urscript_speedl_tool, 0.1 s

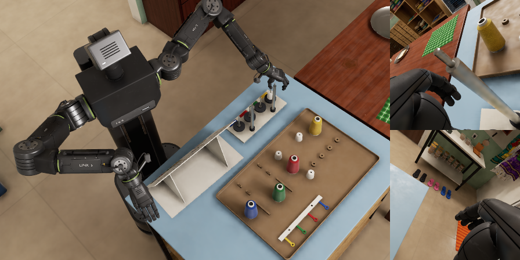R -299 1367 573, 0 100 0, 49 0 -87, 81, tips 13 -10 103, 18 89 104, 3 90 105, -11 90 102, -24 88 86. L 204 1631 1231, 1 100 1, -99 1 11, 42, tips 13 -12 104, 20 -67 105, 6 -67 106, -8 -34 55, -18 -33 50. Base. Camera 1763, -9 84 53, 99 11 0

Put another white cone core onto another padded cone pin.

speedl(in_tool([0.005, 0.006, 0.002, 0.00, 0.00, 0.00]), a=5) # right
rq_move(0) # right
set_thumb([0.000, 0.000, 0.000]) # right
set_index([0.000, 0.000, 0.000]) # right
set_middle([0.000, 0.000, 0.000]) # right
set_ring([0.000, 0.000, 0.000]) # right
set_little([0.000, 0.000, 0.000]) # right
speedl(in_tool([0.088, -0.223, 0.002, 0.00, 0.04, -0.04]), a=5) # left
rq_move(121) # left
set_thumb([0.000, 0.000, 0.000]) # left
set_index([0.000, 0.000, 0.000]) # left
set_middle([0.000, 0.000, 0.000]) # left
set_ring([0.000, 0.000, 0.000]) # left
set_little([0.000, 0.000, 0.000]) # left
set_base([0.000, 0.000, 0.00])
